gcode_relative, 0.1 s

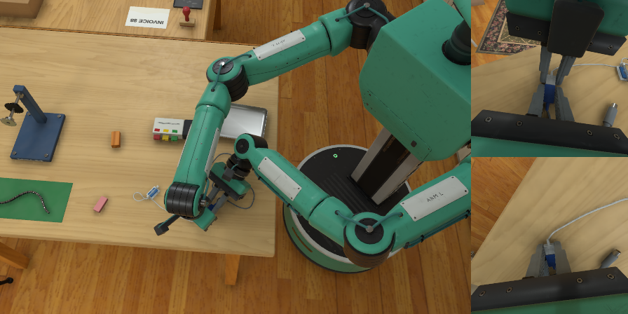R 695 -130 874, -21 -4 -98, 21 -98 -1, 17. L 661 -137 876, 74 16 -65, 21 -98 0, 18. Camera 863 205 1930, -30 -36 -88, -81 58 3

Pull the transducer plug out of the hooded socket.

T1 G91 G1 X0.9 Y-0.1 Z-0.1 A0.0 B0.0 C0.0 S0.0
T2 G91 G1 X0.0 Y0.0 Z0.0 A0.0 B0.0 C0.0 S0.0
